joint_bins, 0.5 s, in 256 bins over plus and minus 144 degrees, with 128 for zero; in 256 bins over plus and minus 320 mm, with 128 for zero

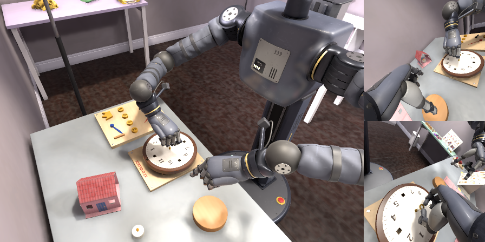R joints 51 32 -54 94 89 -83 -57, 476 -77 71, 0 0 -100, -29 96 0, 3, tips 18 33 106, 19 58 107, 7 44 66, -10 42 59, -22 41 54. L joints 92 67 -102 120 82 -32 21, 487 162 155, -1 -28 -96, -79 59 -16, 65, tips 15 7 124, 15 -101 125, 6 -44 74, -10 -40 66, -22 -39 59. Torso joints 653. Base. Camera 787 428 726, -43 -60 -68, -82 57 1

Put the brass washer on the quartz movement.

127 128 128 126 127 129 126 0 128 128 128 128 128 128 128 128 128 128 128 128 128 128 128 128 128 128 128 128 128 128 173 128 128 128 128 128 128 128 128 128 128 128 128 128 128 128 128 128 128 128
